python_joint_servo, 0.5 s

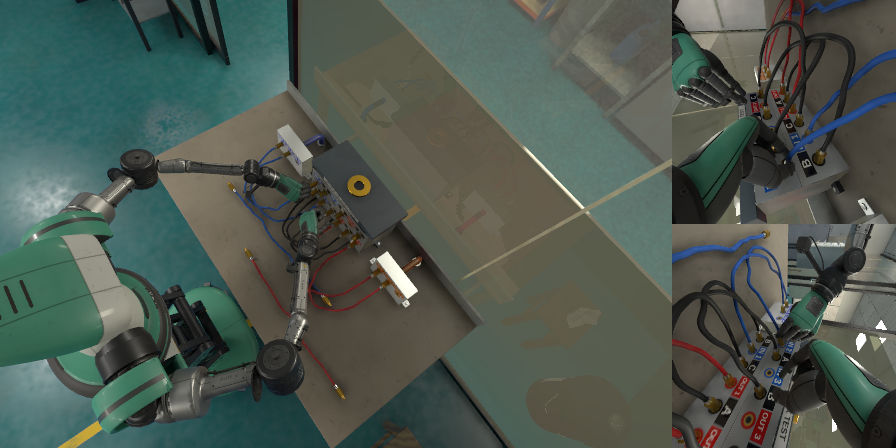R joints 104 27 -124 85 23 -8 18, 647 -15 176, 81 0 -58, 0 100 0, 7, tips 15 31 124, 15 62 125, 6 43 74, -10 40 66, -22 39 59. L joints 65 40 -74 75 89 -22 -88, 679 132 121, 81 3 -59, -3 100 1, 0, tips 15 -34 124, 16 -55 126, 6 -44 72, -10 -40 63, -21 -39 57. Torso joints 336. Base. Camera 321 -361 1354, 28 24 -93, 81 -58 9
right.servo_j([1.808, 0.476, -2.157, 1.484, 0.403, -0.133, 0.311])
right.gripper.move(0.007)
right.move_thumb(0.015, 0.031, 0.124)
right.move_index(0.015, 0.062, 0.125)
right.move_middle(0.006, 0.043, 0.074)
right.move_ring(-0.010, 0.040, 0.066)
right.move_little(-0.022, 0.039, 0.059)
left.servo_j([1.128, 0.693, -1.290, 1.302, 1.559, -0.378, -1.542])
left.gripper.move(0.000)
left.move_thumb(0.015, -0.034, 0.124)
left.move_index(0.016, -0.055, 0.126)
left.move_middle(0.006, -0.044, 0.072)
left.move_ring(-0.010, -0.040, 0.063)
left.move_little(-0.021, -0.039, 0.057)
torso.move(0.336)
base.move(0.000, 0.000, 0.000)

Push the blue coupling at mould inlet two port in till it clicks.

right.gripper.move(0.006)
right.move_index(0.015, 0.062, 0.126)
right.move_little(-0.021, 0.039, 0.059)
left.servo_j([1.136, 0.697, -1.290, 1.309, 1.552, -0.385, -1.528])
left.move_thumb(0.016, -0.049, 0.119)
left.move_index(0.018, -0.040, 0.120)
left.move_middle(0.006, -0.044, 0.065)
left.move_ring(-0.010, -0.041, 0.057)
left.move_little(-0.021, -0.039, 0.053)
